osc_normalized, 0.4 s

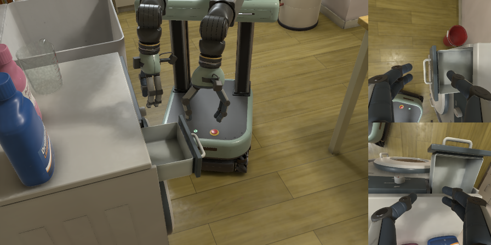R 727 -104 905, 20 -8 -98, 82 55 13, 49, tips 0 -34 145, 12 33 146, -12 33 146. L 790 70 903, 31 -8 -95, 33 -92 19, 68, tips 0 43 146, 12 -42 147, -12 -42 147. Camera 1557 167 1596, -72 -15 -68, -15 99 -5

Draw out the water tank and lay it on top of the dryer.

[0.078, 0.079, -0.278, 0.003, -0.024, -0.141, 0.17, 0.000, 0.000, 0.000, 0.000, 0.000, 0.000, 0.000, 0.000, 0.000, 0.110, -0.136, -0.255, -0.018, -0.053, 0.049, -0.08, 0.000, 0.000, 0.000, 0.000, 0.000, 0.000, 0.000, 0.000, 0.000]
